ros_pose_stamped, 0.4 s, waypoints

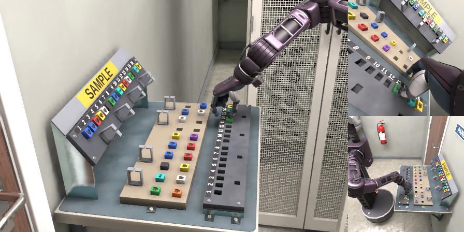R 492 -231 52, 0 0 -100, 100 3 0, 18, tips 13 18 104, 13 61 105, 6 37 61, -8 34 54, -19 34 47. Base. Camera 380 789 597, 22 -85 -47, -97 -23 -5
pose: {position: {x: 0.4925, y: -0.2315, z: 0.0522}, orientation: {x: -0.696, y: -0.718, z: -0.001, w: 0.001}}
gripper: {position: 0.0182}
thumb: {thumb_x: 0.0127, thumb_y: 0.0182, thumb_z: 0.1040}
index: {index_x: 0.0126, index_y: 0.0611, index_z: 0.1055}
middle: {middle_x: 0.0057, middle_y: 0.0370, middle_z: 0.0606}
ring: {ring_x: -0.0081, ring_y: 0.0340, ring_z: 0.0539}
little: {little_x: -0.0185, little_y: 0.0335, little_z: 0.0469}
base: {forward: 0.0000, left: 0.0000, turn_left: 0.000}

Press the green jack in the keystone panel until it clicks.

pose: {position: {x: 0.4991, y: -0.2319, z: 0.0348}, orientation: {x: -0.696, y: -0.718, z: -0.002, w: 0.000}}
gripper: {position: 0.0177}
thumb: {thumb_x: 0.0128, thumb_y: 0.0183, thumb_z: 0.1040}
index: {index_x: 0.0126, index_y: 0.0609, index_z: 0.1055}
middle: {middle_x: 0.0047, middle_y: 0.0362, middle_z: 0.0621}
ring: {ring_x: -0.0081, ring_y: 0.0334, ring_z: 0.0552}
little: {little_x: -0.0176, little_y: 0.0325, little_z: 0.0497}
base: {forward: 0.0001, left: 0.0002, turn_left: 0.000}
